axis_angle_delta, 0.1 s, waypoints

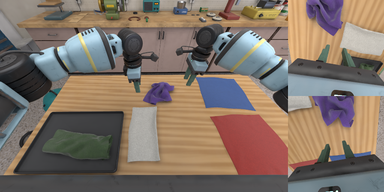R 596 -219 991, -1 9 -100, 100 -1 -1, 40. L 554 27 989, 0 -10 -100, -100 1 0, 40. Base. Head 0 49. Camera 169 0 1356, 66 0 -75, 0 -100 0

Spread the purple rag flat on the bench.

right position: -0.1 0.0 0.0; rotation: 0.56 0.12 0.82 0.2
left position: 0.2 0.0 0.0; rotation: 0.31 -0.33 0.89 0.1
base: 0.0 -0.1 0.0
